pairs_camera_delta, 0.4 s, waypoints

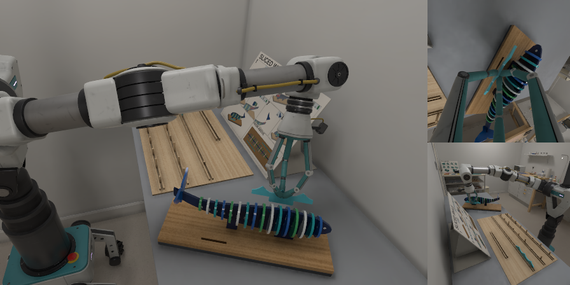R 171 126 664, -13 97 21, -15 20 -97, 1, tips 0 -8 199, 5 5 197, -5 5 198. Base. Camera 1429, 5 -81 -59

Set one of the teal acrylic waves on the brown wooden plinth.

position x=-4 y=+40 z=-1 rotation rx=-0.1 ry=-0.6 rz=-0.9 grip=-1 thumb thumb_x=+0 thumb_y=+13 thumb_z=-5 index index_x=-11 index_y=-9 index_z=-5 middle middle_x=+11 middle_y=-9 middle_z=-5 | base forward=+0 left=+0 turn_left=+0.0
